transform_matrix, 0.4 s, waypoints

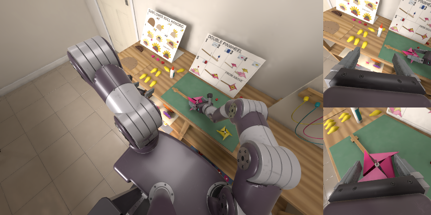R 510 122 50, 48 66 -58, 81 -59 0, 94. L 288 391 222, 86 12 -50, 16 -99 4, 94. Base. Camera -7 42 796, 38 29 -88, 61 -79 0
right matrix: 0.340 0.809 0.480 0.510 0.473 -0.588 0.656 0.122 0.813 0.004 -0.582 0.050; gripper: 0.094
left matrix: 0.486 0.163 0.858 0.288 0.119 -0.986 0.120 0.391 0.866 0.044 -0.499 0.222; gripper: 0.094
base: 0.000 0.000 0.000

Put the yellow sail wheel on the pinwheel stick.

right matrix: 0.342 0.809 0.478 0.510 0.475 -0.588 0.654 0.121 0.811 0.003 -0.586 0.056
left matrix: 0.485 0.163 0.859 0.288 0.118 -0.986 0.120 0.391 0.866 0.043 -0.498 0.222
